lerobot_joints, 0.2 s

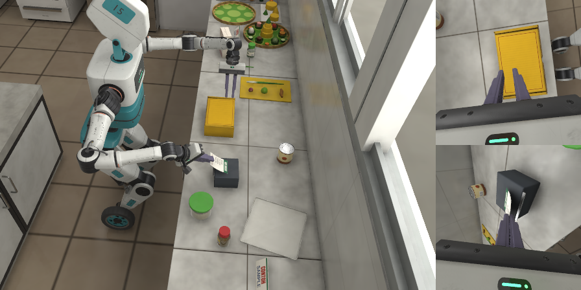R joints 123 92 -123 109 -70 44 -96, 517 -367 131, 63 45 -63, -70 -3 -72, 0. L joints 87 15 -60 57 87 -100 -47, 587 55 160, 0 -35 -94, -100 0 0, 21. Torso joints 272. Base. Camera 546 -1502 1434, 0 69 -73, 100 5 5
{"right_j1.pos": 123.5, "right_j2.pos": 92.2, "right_j3.pos": -122.7, "right_j4.pos": 108.7, "right_j5.pos": -69.7, "right_j6.pos": 43.7, "right_j7.pos": -95.6, "right_grip.pos": 0, "left_j1.pos": 87.4, "left_j2.pos": 14.6, "left_j3.pos": -60.0, "left_j4.pos": 57.3, "left_j5.pos": 87.1, "left_j6.pos": -99.5, "left_j7.pos": -47.2, "left_grip.pos": 17, "t1.pos": 272.1, "forward.pos": 0.0, "left.pos": 0.0, "turn_left.pos": 0.0}

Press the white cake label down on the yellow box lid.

{"right_j1.pos": 124.8, "right_j2.pos": 88.6, "right_j3.pos": -118.6, "right_j4.pos": 111.0, "right_j5.pos": -72.7, "right_j6.pos": 46.3, "right_j7.pos": -86.4, "right_grip.pos": 0, "left_j1.pos": 87.4, "left_j2.pos": 14.6, "left_j3.pos": -60.0, "left_j4.pos": 57.1, "left_j5.pos": 87.1, "left_j6.pos": -99.5, "left_j7.pos": -47.3, "left_grip.pos": 17, "t1.pos": 272.2, "forward.pos": -0.2, "left.pos": 0.0, "turn_left.pos": 0.0}
